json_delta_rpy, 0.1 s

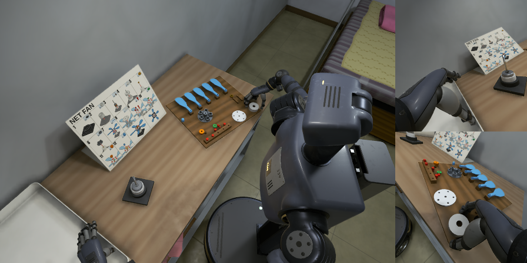R 83 -602 25, 2 33 -95, 100 -5 0, 73, tips 15 3 125, 24 90 125, 7 91 125, -10 40 66, -22 39 60. L 668 213 151, 16 -54 -82, -67 55 -50, 96, tips 15 12 123, 21 -106 124, 4 -106 125, -13 -107 122, -28 -104 102. Base. Camera 358 361 1088, 2 -57 -82, -99 -11 5

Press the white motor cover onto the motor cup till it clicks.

{"right": {"position": {"x": 0.5, "y": -0.2, "z": -0.3}, "grip": 0.74, "thumb": {"thumb_x": 0.0, "thumb_y": 1.6, "thumb_z": 0.0}, "index": {"index_x": 0.0, "index_y": -2.1, "index_z": 0.0}, "middle": {"middle_x": -0.4, "middle_y": -2.5, "middle_z": 0.3}}}
